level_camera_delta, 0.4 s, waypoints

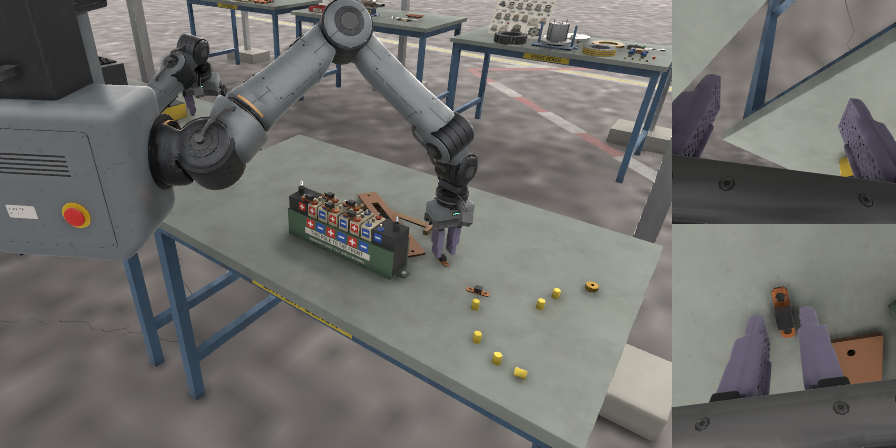R 251 627 922, 0 100 0, -95 0 -31, 26. L -383 476 1447, 2 93 36, -100 0 5, 94. Base. Camera 660, 0 52 85, 100 -1 0

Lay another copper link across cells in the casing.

R500512499500499500474 L500500500 B500500500
